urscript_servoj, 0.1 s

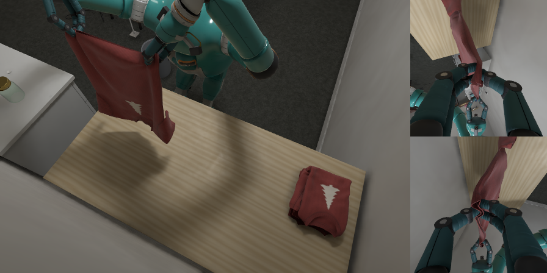R joints 148 61 -47 74 106 -107 -125, 510 -110 491, 37 44 -82, -91 -1 -42, 0, tips 0 -6 142, 12 7 145, -12 8 145. L joints 145 66 -45 76 -70 105 52, 507 137 493, 36 -51 -78, 91 -1 42, 0, tips 0 5 143, 12 -7 145, -12 -6 145. Torso joints 336. Base. Camera 847 457 950, -40 -19 -90, -44 90 1
servoj([2.5815, 1.0708, -0.8271, 1.3001, 1.8574, -1.8631, -2.1824]) # right
rq_move(255) # right
set_thumb([0.000, -0.006, 0.142]) # right
set_index([0.012, 0.007, 0.145]) # right
set_middle([-0.012, 0.008, 0.145]) # right
servoj([2.5329, 1.1536, -0.7815, 1.3203, -1.2259, 1.8409, 0.9148]) # left
rq_move(255) # left
set_thumb([0.000, 0.005, 0.143]) # left
set_index([0.012, -0.007, 0.145]) # left
set_middle([-0.012, -0.006, 0.145]) # left
set_torso([0.336])
set_base([0.000, 0.000, 0.0000])

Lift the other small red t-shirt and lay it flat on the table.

set_thumb([0.000, 0.000, 0.139]) # right
set_index([0.012, 0.001, 0.143]) # right
set_middle([-0.012, 0.003, 0.142]) # right
set_thumb([0.000, -0.002, 0.140]) # left
set_index([0.012, -0.001, 0.143]) # left
set_middle([-0.012, 0.000, 0.143]) # left
